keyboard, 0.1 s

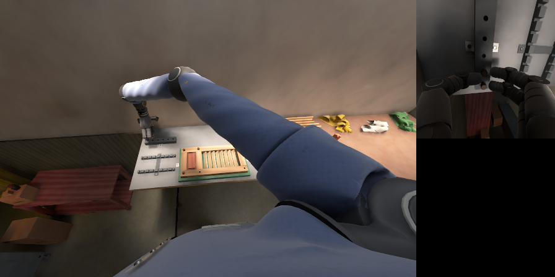R -409 771 644, 2 98 -21, 8 -21 -97, 13, tips 0 -18 159, 15 17 160, -15 17 160. Base. Head -15 50. Camera 837, 0 78 63, 100 0 0

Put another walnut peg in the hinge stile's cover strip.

> f5
